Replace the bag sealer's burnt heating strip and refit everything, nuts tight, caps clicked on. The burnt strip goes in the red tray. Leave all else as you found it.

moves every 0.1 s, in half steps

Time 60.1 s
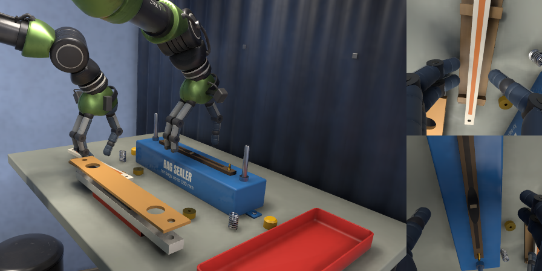C515 R499552433497600497424496435108t500436646i512562647m488562647e457469347 L443564440497600497567504574034t500526646i512475647m488475647e362476391

R499512498t500512500i500489500m500489500 L499528498
R499512498t500512500i500488500m500488500 L499522498t500495500i500505500m500504500
R499512498t500512498i500489498m500489499 L499514498t500488500i500512500m500512500
R499512498t500512493i500488494m500489494 L499508498t500488500i500512500m500512500
R498512496t500513487i500487488m500488488 L499502498500500500500t500495499i500504499m500504499
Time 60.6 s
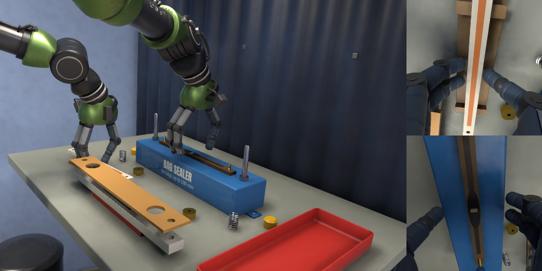C515 R499555433497600497424496435070t500456643i512543645m488543645e457468348 L443569440497600497567504574017t500517646i512483647m488483647e364476392

R499512498t500512486i500488486m500488485 Lt500489496i500509497m500508497
R499516498t500511491i500490490m500489490 Lt500483491i500513494m500513494
R499520498t500510496i500490495m500489495 Lt500482491i500515494m500514494
R499520498t500499500i500502500m500501500 Lt500483492i500515494m500515494
R499518498t500505497i500496498m500496498 Lt500484493
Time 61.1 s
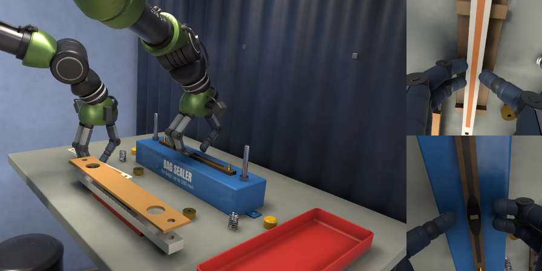C515 R499559433497600497424496435038t500472630i512527631m488527631e458467350 L443569440497600497567504574012t500514644i512485646m488485646e364476392

R499512498t500505499i500496499m500496499
R499508498t500505498i500496499m500496499
R499502498t500508497i500494498m500494498
Rt500501500i500497500m500497500
Rt500503500i500498500m500497500
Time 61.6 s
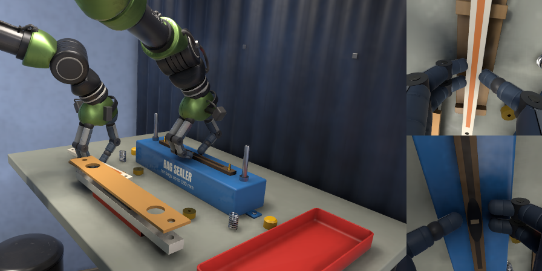C515 R499561433497600497424496435027t500479627i512523629m488523630e458467351 L443569440497600497567504574012t500514644i512485646m488485646e364476392

Rt500501502i500498501m500498501
Rt500503502i500496501m500496501
Rt500504501m500496501
Rt500505500i500495500m500495500
Rt500505500i500495500m500495500
Rt500505500i500495500m500495500
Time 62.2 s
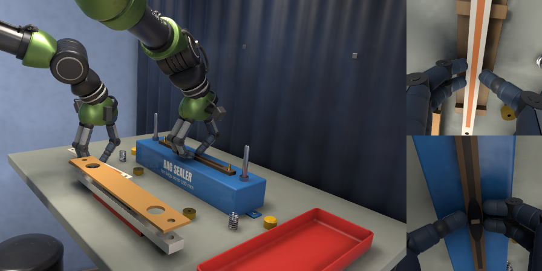C515 R499561433497600497424496435016t500483629i512517631m488517631e458467351 L443569440497600497567504574012t500514644i512485646m488485646e364476392

Rt500499500i500495500m500499500
Rt500504497i500497498m500497498
Rt500509494i500495496m500494496
Rt500513491i500493495m500491495
Rt500510495i500494497m500493497
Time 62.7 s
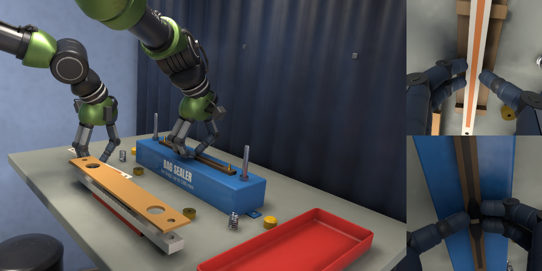C515 R499561433497600497424496435010t500487628i512514630m488514630e458467351 L443569440497600497567504574012t500514644i512485646m488485646e364476392

Rt500506498
hold
Rt500507497i500493497m500492497
Rt500507496m500492496 Lt500485494i500516494
Rt500508496i500492496m500491496
R498500496 L500494500
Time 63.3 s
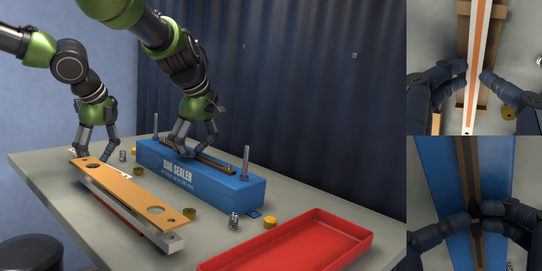C515 R499561433497600498424496435009t500488627i512514630m488514630e458467351 L443569440497600497567504574012t500514644i512485646m488485646e364476392

R498496496 L499486498
R498486496t500509495i500491496m500490495 L504474498
R499474498 L512464497
R499448498 L526456494500502500500
R499420498 L540454492
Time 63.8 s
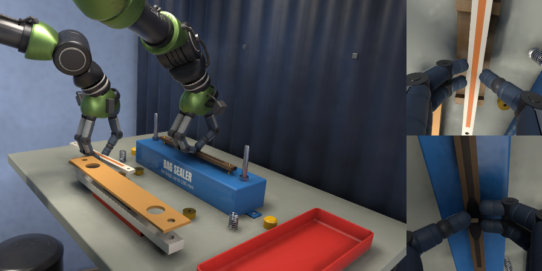C515 R499558433497600497424496435009t500488628i512514630m488514630e457468348 L445565440497600497567504574012t500515644i512485646m488485646e363476391

R508404483500508500500 L552456493500504500500
R522410457500524500500 L560462491
R537430429500542500500t500511494 L565468492500504500500
R550450405500558500500 L566472491500504500500
R557468391500568500500 L566474491500504500500
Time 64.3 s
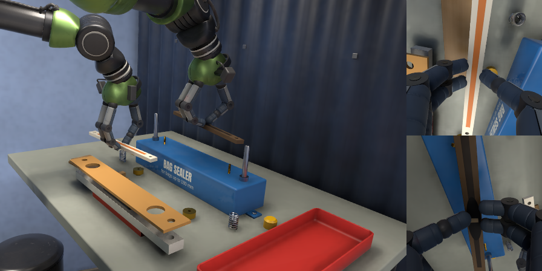C515 R504540423497600499412496452009t500488628i512514630m488514630e455472338 L458556439497600497569504572012t500515644i512485646m488485646e371476395

R561480385498572501500 L568476490500504500500
R562490382498572501500 L568478490500504500500
R562498382497572499500 L569480492500504500500
R562504382499574498500 L569482492499504498500
R561512385499574498500 L569484492499504498500
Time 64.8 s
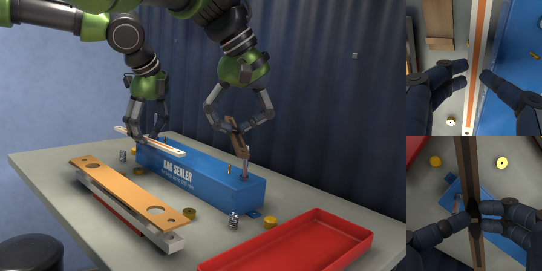C515 R518538398496600501400496504008t500488629i512514630m488514630e454475328 L474552437497600497571504570012t500515644i512485646m488485646e383475399

R561520385500572500500t500511492 L568486490500504500500
R559528386498570501500 L569488492500504500500
R556538389497568499500 L571490491500506500500
R554550395497566499500 L571492491
R550566405497560499500 L565496492499504498500
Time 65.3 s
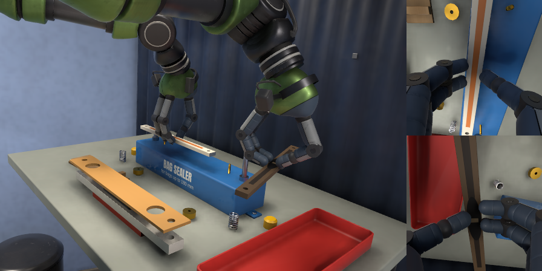C515 R531545374496600503416495555008t500488628i512514630m488514630e456475324 L489550435497600497574505568012t500515644i512485646m488485646e397472402

R545582417499552498500 L557502493499504498500
R532590436499540498500 L544508495
R518586458499526498500 L529512495
R508564479 L514510498
R500534491
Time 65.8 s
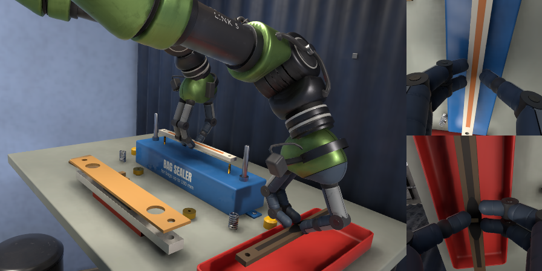C515 R539563361497600503435496576008t500488628i512514630m488514630e463473326 L499552434497600497575504566012t500515644i512485646m488485646e407468404

R496512497500502500500
hold
hold
hold
hold
Rm500492496
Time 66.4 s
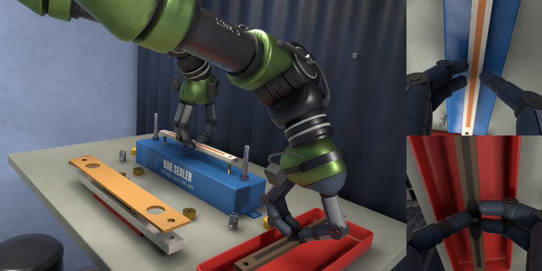C515 R539565361497600503436496576008t500488628i512514630m488514630e464473327 L499552434497600497575504566012t500515644i512485646m488485646e408468404

R498498501 L498498501
hold
R496496502 L496498502
hold
hold
hold
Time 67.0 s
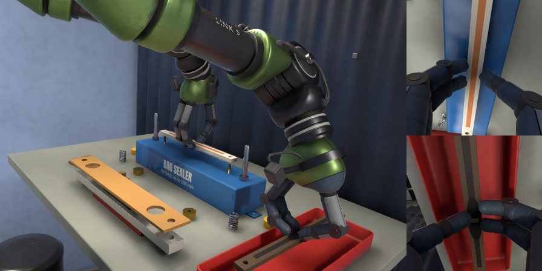C515 R539565361497600503436496576008t500488628i512514630m488514631e464473327 L499552434497600497575504566012t500515644i512485646m488485646e408468404

R497510499500498500500 L498498496
R497524499500496500500
R497536499 L498500496
R498540501 L498502496
R498534501 L499504498
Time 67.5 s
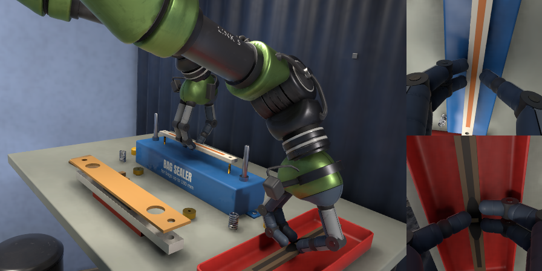C515 R538570361497600503434496575008t500488628i512514630m488514631e467472329 L499552434497600497575504566012t500515644i512485646m488485646e408468404

R498524501t500509494i500494497m500494497 L497504499
R497514499t500503498i500498499m500498499 L497508499
R497508499t500499500i500501500m500501500 L497512499
Rt500498500i500502500m500502500 L497516499
Rt500496500i500504500m500504500 L497518499
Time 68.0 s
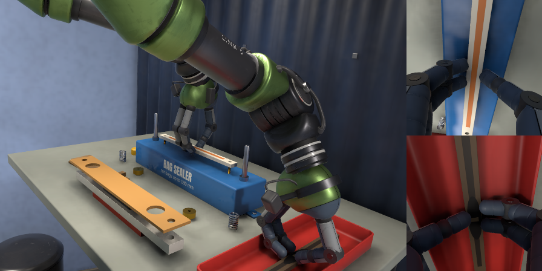C515 R539574361497600503434496575009t500488628i512514630m488514631e469471331 L499555434497600497575504566012t500515644i512485646m488485646e409467404

Rt500495500i500504500m500504500 L498516501
Rt500495500 L498512501
Rt500496501
hold
hold
L496502500t500489496i500512495m500511496
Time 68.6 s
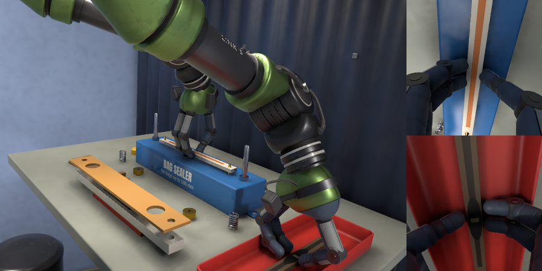C515 R538574361497600503434496575020t500481629i512518630m488518631e469471331 L499557434497600497575504566012t500515644i512485646m488485646e410467405

Lt500496499i500504499m500504499
L497504499501500502500t500501500i500499500m500499500
R498496501 L497502499t500502500i500498500m500498500
R498482501 L497498499t500504500i500498499m500497499
R496466502 L496488500500500500500t500501500i500501499m500501499
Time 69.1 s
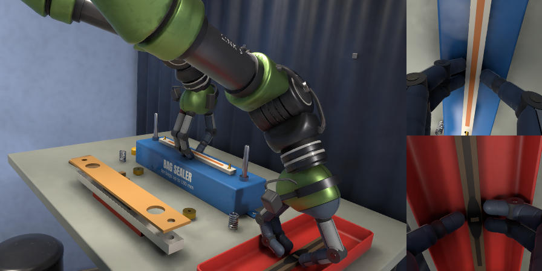C515 R538574361497600503434496575020t500481629i512518630m488518631e469471330 L499557434497600497575504566017t500516644i512482647m488482646e410467405

R486444509500494500500 L492464502500496500500t500506501i500496500m500496500
R474430519500484500500 L486440502500486500500t500508501i500493500m500494500
R455428532500472500500 L469436504500464500500m500494501
R441436543500464500500 L451448508500444500500i500496500
R430448553500456500500 L439472511500428500500t500502500
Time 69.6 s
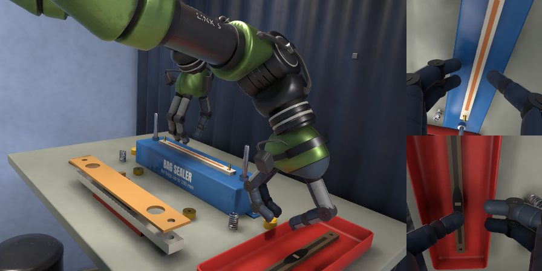C515 R534562365497600503427496568020t500481629i512518630m488518631e458474324 L496549434497600497566504575030t500524645i512477646m488477646e404470403

R425460557500452500500 L433492514500420500500
R423470561500450500500 L433508514500416500500
R421476562501450502500 L433520514501416502500
R419482563503448501500 L433528512501416502500
R419486563503448501500 L431538513501418502500
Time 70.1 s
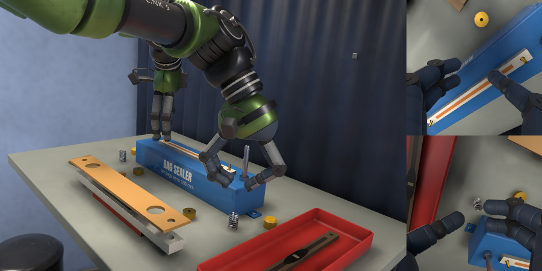C515 R516554379496600501406496533020t500481629i512518630m488518631e449476319 L481549437500600495505505600032t500525645i512476646m488476647e398472402

R420490560501450502500 L431550513500418500500
R425494557501452502500 L434560511500420500500
R438498547501460502500 L447566510500434500500
R454502533501472502500 L461564507501452502500
R474502519501484502500 L478544504
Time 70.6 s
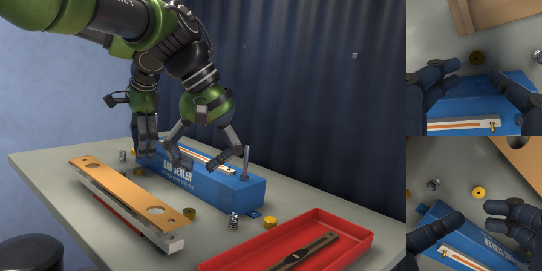C515 R502553390495600500400495503020t500481629i512518630m488518631e446476317 L469561440502600496455505589032t500525645i512476646m488476647e399471403

L489522501500490500500
L497504499
R497498499502500499500
L499498498500500500500
hold
